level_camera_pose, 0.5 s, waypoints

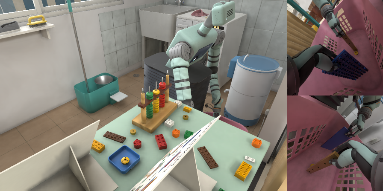R 424 1111 1022, 8 99 9, 64 -12 76, 6, tips 12 30 104, 20 48 105, 3 49 105. L 533 1074 1153, 0 100 -1, 15 1 99, 1, tips 11 -32 104, 20 -45 106, 2 -45 105. Base. Camera 1320, -1 55 83, 100 3 0
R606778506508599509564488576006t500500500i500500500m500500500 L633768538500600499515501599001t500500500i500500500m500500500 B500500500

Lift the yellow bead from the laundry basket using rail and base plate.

R609778509508599509564488576000t503525488i498485493m501485492 L629771535497600495539506592000t505472485i497513494m502514491
